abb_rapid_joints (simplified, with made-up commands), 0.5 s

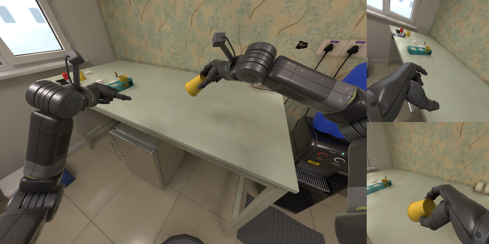R joints 103 53 -77 111 55 -64 95, 559 -151 1246, 43 51 -74, 89 -35 28, 46, tips 15 16 124, 24 77 125, 7 77 125, -10 41 62, -21 40 55. L joints 53 27 -18 116 28 -89 94, 569 172 1206, 55 -67 -50, -77 -64 0, 56, tips 15 2 124, 15 -95 126, 6 -43 75, -10 -40 66, -21 -39 59. Torso joints 327. Base. Head -8 38. Camera 89 -10 1430, 77 -11 -63, -14 -99 0
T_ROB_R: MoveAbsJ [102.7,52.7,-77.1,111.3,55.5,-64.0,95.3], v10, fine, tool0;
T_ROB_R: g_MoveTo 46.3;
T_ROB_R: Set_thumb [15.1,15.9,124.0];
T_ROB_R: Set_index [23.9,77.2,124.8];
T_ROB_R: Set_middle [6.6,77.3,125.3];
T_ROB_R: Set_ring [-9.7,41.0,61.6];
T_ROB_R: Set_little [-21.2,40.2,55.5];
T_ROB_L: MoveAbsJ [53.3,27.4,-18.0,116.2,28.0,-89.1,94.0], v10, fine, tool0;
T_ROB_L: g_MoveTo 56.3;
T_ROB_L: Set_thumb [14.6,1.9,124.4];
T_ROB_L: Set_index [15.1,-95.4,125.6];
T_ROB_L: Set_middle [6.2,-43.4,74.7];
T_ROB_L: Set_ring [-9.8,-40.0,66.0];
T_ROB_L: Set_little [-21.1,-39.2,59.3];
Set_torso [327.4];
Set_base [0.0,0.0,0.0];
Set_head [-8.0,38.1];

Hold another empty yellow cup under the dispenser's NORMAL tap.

T_ROB_R: MoveAbsJ [102.7,52.8,-77.1,111.4,55.5,-63.9,95.2], v300, fine, tool0;
T_ROB_R: g_MoveTo 31.7;
T_ROB_R: Set_thumb [15.2,18.7,123.9];
T_ROB_R: Set_index [23.8,75.9,124.7];
T_ROB_R: Set_middle [6.5,76.4,125.0];
T_ROB_R: Set_ring [-9.8,41.0,61.9];
T_ROB_R: Set_little [-20.9,40.3,55.3];
T_ROB_L: MoveAbsJ [53.4,27.4,-18.1,116.3,27.9,-89.2,94.1], v300, fine, tool0;
T_ROB_L: g_MoveTo 56.6;
T_ROB_L: Set_thumb [14.7,2.3,124.4];
T_ROB_L: Set_index [15.0,-96.2,125.1];
T_ROB_L: Set_middle [6.2,-43.3,74.7];
T_ROB_L: Set_ring [-10.0,-39.9,65.8];
T_ROB_L: Set_little [-21.6,-39.1,59.3];
Set_base [-32.2,-108.3,-1.2];
Set_head [-7.9,38.1];
